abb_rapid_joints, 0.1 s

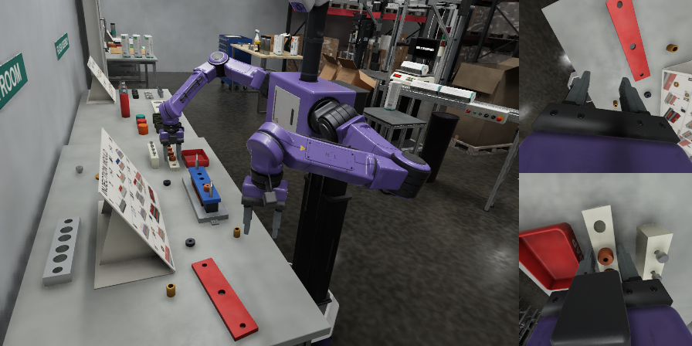R joints 114 56 43 103 -62 -72 -30, 487 -308 33, 0 0 -100, 100 0 0, 43. L joints 150 98 41 112 -47 -128 -56, 401 469 179, 0 0 -100, 88 -48 0, 54. Torso joints 781. Base. Camera 677 1049 635, -37 -82 -44, -93 37 8
T_ROB_R: MoveAbsJ [113.6,56.2,43.3,103.4,-62.4,-72.4,-30.1], vmax, fine, tool0;
T_ROB_R: g_MoveTo 43.4;
T_ROB_L: MoveAbsJ [150.1,98.1,41.0,111.9,-46.9,-128.2,-56.0], vmax, fine, tool0;
T_ROB_L: g_MoveTo 53.8;
Set_torso [781.0];
Set_base [0.0,0.0,0.0];

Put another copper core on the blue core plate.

T_ROB_R: MoveAbsJ [113.6,56.1,43.3,103.4,-62.4,-72.4,-30.1], vmax, fine, tool0;
Set_base [-0.1,0.0,0.0];
